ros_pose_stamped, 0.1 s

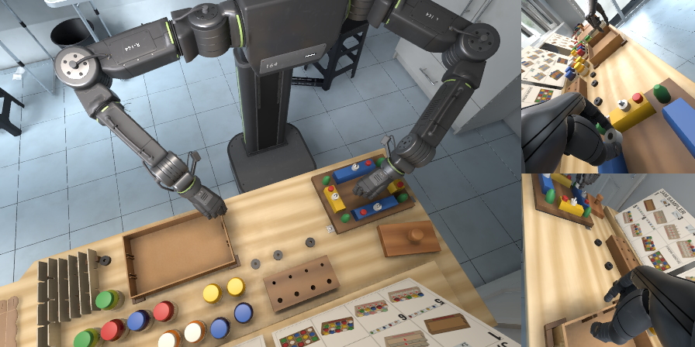R 399 -334 74, 0 0 -100, 78 63 0, 19, tips 13 17 104, 13 62 106, 5 36 62, -8 34 56, -18 33 50. L 488 99 61, 1 0 -100, -18 98 0, 7, tips 12 -26 104, 13 -53 105, 6 -37 53, -8 -35 48, -18 -34 44. Base. Camera 695 -289 845, -42 14 -90, 33 94 -1
right_pose: {position: {x: 0.3994, y: -0.3343, z: 0.0745}, orientation: {x: 0.432, y: 0.902, z: 0.001, w: 0.001}}
right_gripper: {position: 0.0194}
right_thumb: {thumb_x: 0.0125, thumb_y: 0.0172, thumb_z: 0.1045}
right_index: {index_x: 0.0132, index_y: 0.0619, index_z: 0.1058}
right_middle: {middle_x: 0.0048, middle_y: 0.0364, middle_z: 0.0621}
right_ring: {ring_x: -0.0085, ring_y: 0.0336, ring_z: 0.0557}
right_little: {little_x: -0.0181, little_y: 0.0328, little_z: 0.0497}
left_pose: {position: {x: 0.4884, y: 0.0992, z: 0.0610}, orientation: {x: -0.092, y: 0.996, z: -0.001, w: 0.004}}
left_gripper: {position: 0.0068}
left_thumb: {thumb_x: 0.0122, thumb_y: -0.0260, thumb_z: 0.1041}
left_index: {index_x: 0.0132, index_y: -0.0533, index_z: 0.1053}
left_middle: {middle_x: 0.0057, middle_y: -0.0374, middle_z: 0.0532}
left_ring: {ring_x: -0.0081, ring_y: -0.0345, ring_z: 0.0478}
left_little: {little_x: -0.0180, little_y: -0.0342, little_z: 0.0435}
base: {forward: 0.0000, left: 0.0000, turn_left: 0.000}

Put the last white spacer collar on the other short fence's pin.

right_pose: {position: {x: 0.3994, y: -0.3342, z: 0.0745}, orientation: {x: 0.432, y: 0.902, z: 0.001, w: 0.001}}
right_gripper: {position: 0.0189}
right_thumb: {thumb_x: 0.0126, thumb_y: 0.0171, thumb_z: 0.1045}
right_index: {index_x: 0.0131, index_y: 0.0617, index_z: 0.1058}
right_middle: {middle_x: 0.0047, middle_y: 0.0365, middle_z: 0.0623}
right_ring: {ring_x: -0.0085, ring_y: 0.0340, ring_z: 0.0550}
right_little: {little_x: -0.0183, little_y: 0.0329, little_z: 0.0494}
left_pose: {position: {x: 0.4803, y: 0.1612, z: 0.0665}, orientation: {x: -0.083, y: 0.997, z: 0.001, w: 0.000}}
left_gripper: {position: 0.0000}
left_thumb: {thumb_x: 0.0146, thumb_y: -0.0377, thumb_z: 0.1010}
left_index: {index_x: 0.0148, index_y: -0.0415, index_z: 0.1018}
left_middle: {middle_x: 0.0057, middle_y: -0.0375, middle_z: 0.0523}
left_ring: {ring_x: -0.0082, ring_y: -0.0346, ring_z: 0.0476}
left_little: {little_x: -0.0181, little_y: -0.0351, little_z: 0.0425}
base: {forward: 0.0000, left: 0.0001, turn_left: 0.000}
